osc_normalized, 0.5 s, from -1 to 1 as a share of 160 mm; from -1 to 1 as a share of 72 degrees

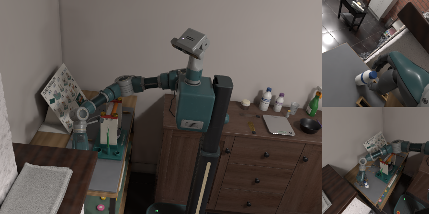R 526 178 127, 0 0 -100, -30 95 0, 35, tips 15 22 124, 24 72 126, 6 72 126, -10 41 66, -22 40 59. Base. Camera 206 1353 1194, -1 -85 -52, -99 -5 10

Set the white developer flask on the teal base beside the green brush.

[0.002, 0.000, -0.004, 0.000, 0.000, 0.000, 0.50, -0.001, 0.031, 0.000, 0.000, -0.034, 0.000, 0.000, -0.038, 0.000, 0.000, 0.000, 0.000, 0.000, 0.000, 0.000, 0.000, 0.000, 0.000]
